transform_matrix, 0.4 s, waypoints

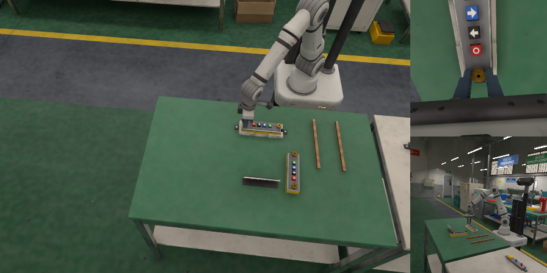R 406 -297 55, 0 0 -100, 100 0 0, 23. Base. Camera 1262 -396 1206, -55 -6 -83, -11 99 0
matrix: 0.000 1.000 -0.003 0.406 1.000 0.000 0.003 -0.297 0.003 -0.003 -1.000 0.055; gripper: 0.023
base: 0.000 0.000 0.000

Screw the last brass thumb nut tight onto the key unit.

matrix: 0.788 0.616 0.000 0.406 0.616 -0.788 0.003 -0.298 0.002 -0.002 -1.000 0.055; gripper: 0.000
